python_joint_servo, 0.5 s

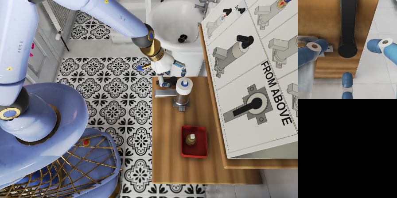R joints -10 32 -5 111 -35 16 0, 598 2 846, 42 -16 -89, 74 63 23, 64, tips 0 -40 147, 35 20 146, -35 20 147. Torso joints 479. Camera 335 -405 1486, 18 47 -86, 92 -39 -3
arm.servo_j([-0.172, 0.561, -0.091, 1.930, -0.608, 0.282, 0.009])
arm.gripper.move(0.064)
arm.move_thumb(0.000, -0.040, 0.147)
arm.move_index(0.035, 0.020, 0.146)
arm.move_middle(-0.035, 0.020, 0.147)
torso.move(0.479)

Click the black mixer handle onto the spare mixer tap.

arm.servo_j([-0.199, 0.632, -0.119, 1.892, -0.620, 0.272, 0.031])
arm.gripper.move(0.014)
arm.move_thumb(0.000, -0.017, 0.140)
arm.move_index(0.007, 0.004, 0.137)
arm.move_middle(-0.006, 0.004, 0.137)
